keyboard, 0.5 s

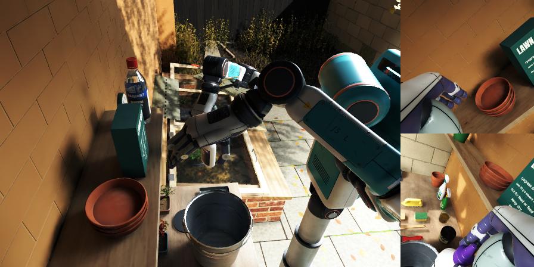R 26 564 722, 14 98 -10, -59 0 -81, 22, tips 15 27 122, 21 65 123, 4 65 122, -12 59 119, -28 61 108. L -9 378 401, -21 98 -2, 97 21 8, 89, tips 15 5 122, 21 -99 120, 4 -100 123, -12 -100 120, -28 -99 100. Camera 1205, 0 62 79, 100 0 0

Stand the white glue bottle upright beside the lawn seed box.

R> a40 r68 w6 e20 x15 L> a1 s2
